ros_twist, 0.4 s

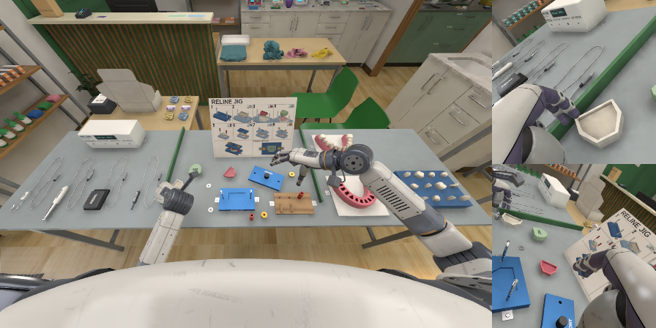R 445 -145 208, 2 32 -95, 59 76 27, 96, tips 15 -12 123, 23 106 124, 6 106 125, -10 40 66, -21 39 60. L 435 306 58, 26 5 -96, -44 -88 -17, 59, tips 15 -12 124, 23 -85 125, 6 -85 125, -10 -40 65, -21 -39 58. Base. Head 0 54. Camera 122 0 712, 58 0 -81, 0 -100 0

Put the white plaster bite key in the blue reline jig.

right_twist: {linear: {x: 0.000, y: 0.000, z: 0.000}, angular: {x: 0.00, y: 0.00, z: 0.00}}
right_gripper: {position: 0.096}
right_thumb: {thumb_x: 0.000, thumb_y: 0.000, thumb_z: 0.000}
right_index: {index_x: 0.000, index_y: 0.000, index_z: 0.000}
right_middle: {middle_x: 0.000, middle_y: 0.000, middle_z: 0.000}
right_ring: {ring_x: 0.000, ring_y: 0.000, ring_z: 0.000}
right_little: {little_x: 0.000, little_y: 0.000, little_z: 0.000}
left_twist: {linear: {x: 0.104, y: 0.040, z: -0.061}, angular: {x: -0.11, y: 0.52, z: 0.04}}
left_gripper: {position: 0.061}
left_thumb: {thumb_x: 0.000, thumb_y: 0.005, thumb_z: 0.000}
left_index: {index_x: 0.002, index_y: 0.004, index_z: 0.000}
left_middle: {middle_x: 0.001, middle_y: 0.004, middle_z: 0.001}
left_ring: {ring_x: 0.000, ring_y: 0.000, ring_z: 0.002}
left_little: {little_x: -0.002, little_y: 0.000, little_z: 0.003}
cmd_vel: {linear: {x: 0.000, y: 0.000}, angular: {z: 0.000}}
head: {pan: 0.00, tilt: 0.00}
